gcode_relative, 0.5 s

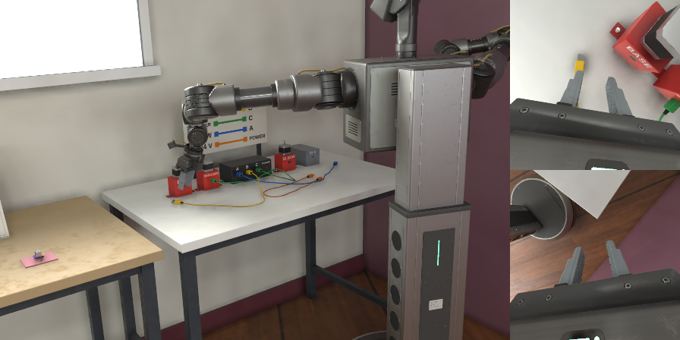R 400 -308 212, 5 13 -99, 94 -35 0, 36. L 417 679 69, 24 26 -94, 75 -66 1, 37. Base. Camera -1508 854 636, 94 -22 -26, -24 -97 -4

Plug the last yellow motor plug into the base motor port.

T2 G91 G1 X-12.1 Y22.9 Z-15.2 A-0.6 B0.5 C2.3 S36.7
